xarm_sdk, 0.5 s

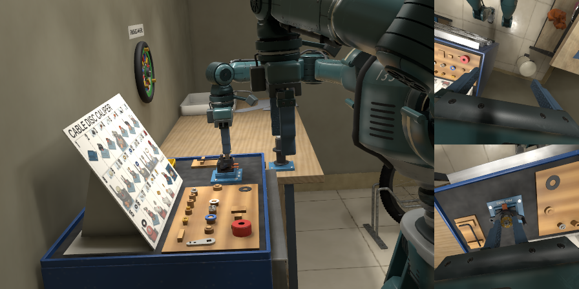R 412 -410 88, -2 -1 -100, 7 100 -1, 24. L 326 183 263, 0 0 -100, 0 100 0, 110. Base. Camera 419 953 466, 1 -97 -26, -100 1 -8
right.set_servo_cartesian([411.5, -409.6, 88.2, -179.6, -0.9, 175.8])
right.set_gripper_position(187)
left.set_servo_cartesian([325.8, 183.4, 263.3, 180.0, 0.1, -180.0])
left.set_gripper_position(850)
base.move(0.0, 0.0, 0.0)

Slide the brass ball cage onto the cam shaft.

right.set_servo_cartesian([413.6, -410.6, 82.0, -179.7, -8.2, 175.7])
right.set_gripper_position(0)
left.set_servo_cartesian([325.9, 183.6, 263.4, 180.0, 0.1, -180.0])
